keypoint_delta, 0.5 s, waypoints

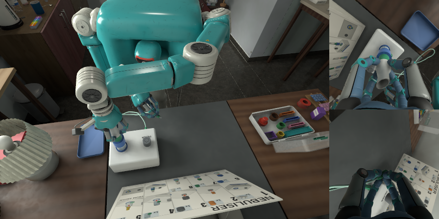R -39 586 424, 63 66 -40, 3 -53 -85, 8, tips 0 -16 122, 6 0 123, 0 6 122, -15 0 122. L -167 491 278, 2 100 -2, -100 2 -2, 24, tips 0 18 121, 20 0 122, 0 -19 122, -17 0 121. Base. Camera 696, 0 80 61, 100 0 0

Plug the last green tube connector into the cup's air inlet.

R461493500464495445452504461t500507497i487500492m500487493r510500495 L500516500514500502484501501t500475482i461500468m500539467r535500472 B500500500
